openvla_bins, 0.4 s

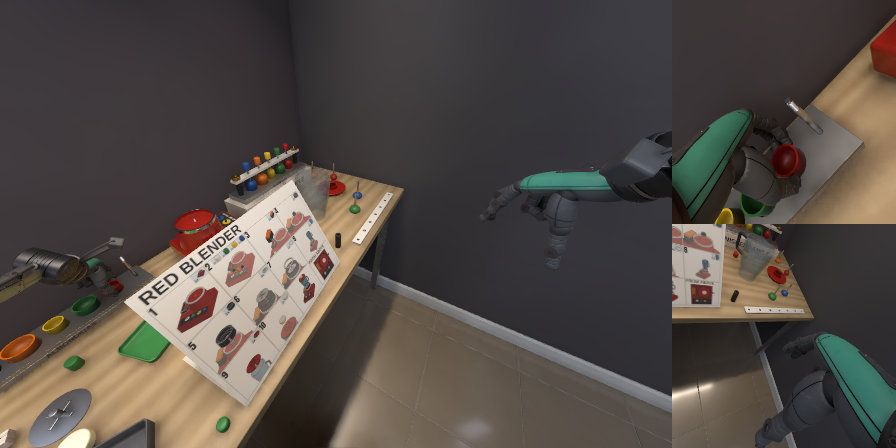R 293 19 362, 0 78 62, -26 -60 75, 96, tips 15 -12 123, 23 106 124, 6 106 125, -10 40 66, -21 39 60. L -631 177 629, 1 77 64, 72 43 -54, 35, tips 15 -21 124, 24 -71 125, 7 -71 125, -10 -43 56, -22 -42 51. Base. Head 0 36. Camera 573, 0 -78 -63

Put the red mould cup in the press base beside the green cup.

128 128 128 128 128 128 255 128 128 128 128 128 128 128 128 128 128 128 128 128 128 128 128 128 128 128 128 128 104 127 139 130 129 122 129 128 122 129 128 128 128 128 128 128 128 128 128 128 128
